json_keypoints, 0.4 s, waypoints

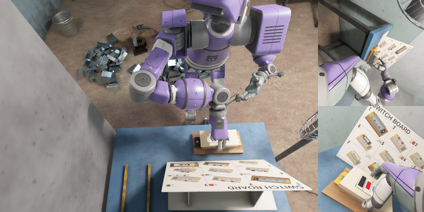R 456 -17 922, -1 1 -100, 100 0 -1, 64, tips 15 6 124, 24 86 125, 6 86 125, -10 43 56. L 213 158 951, 34 -63 70, -69 34 64, 96, tips 15 12 123, 21 -106 124, 4 -106 125, -13 -107 122. Base. Camera 758 -184 1732, -51 -10 -86, -1 99 -12
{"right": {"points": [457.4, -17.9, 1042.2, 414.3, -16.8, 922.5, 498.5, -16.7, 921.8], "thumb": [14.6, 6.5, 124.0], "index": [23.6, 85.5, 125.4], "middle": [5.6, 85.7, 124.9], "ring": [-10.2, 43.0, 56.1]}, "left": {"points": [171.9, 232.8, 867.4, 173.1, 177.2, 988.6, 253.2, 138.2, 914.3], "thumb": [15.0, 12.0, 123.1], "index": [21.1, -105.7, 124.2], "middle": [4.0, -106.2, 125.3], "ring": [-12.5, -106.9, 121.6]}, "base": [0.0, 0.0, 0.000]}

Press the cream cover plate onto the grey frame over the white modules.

{"right": {"points": [457.8, -17.6, 1047.6, 412.3, -16.7, 927.9, 501.7, -16.6, 927.3], "thumb": [14.3, 3.8, 124.0], "index": [23.6, 88.2, 125.3], "middle": [5.5, 88.3, 124.8], "ring": [-10.2, 43.1, 56.2]}, "left": {"points": [173.2, 232.8, 867.6, 174.4, 177.3, 988.8, 254.5, 138.2, 914.5], "index": [21.1, -105.6, 124.2], "middle": [3.9, -106.2, 125.3]}}
